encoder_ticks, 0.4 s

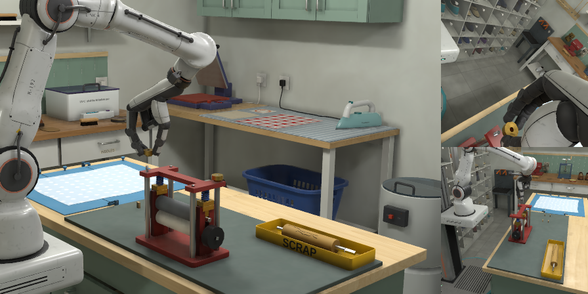R joints 3 13 97 -3 108 -161, 505 82 275, 3 1 -100, -44 90 -1, 19, tips 21 45 176, 34 85 178, 9 85 178, -14 60 80, -31 59 72. Torso joints 578. Base. Camera -561 -1324 660, 67 71 -21, 73 -68 1
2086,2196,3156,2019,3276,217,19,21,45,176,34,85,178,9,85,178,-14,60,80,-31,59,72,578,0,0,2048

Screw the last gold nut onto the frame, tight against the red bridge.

2085,2205,3175,2020,3263,207,4,23,63,171,33,76,175,9,77,175,-15,61,80,-31,59,72,578,0,0,2048
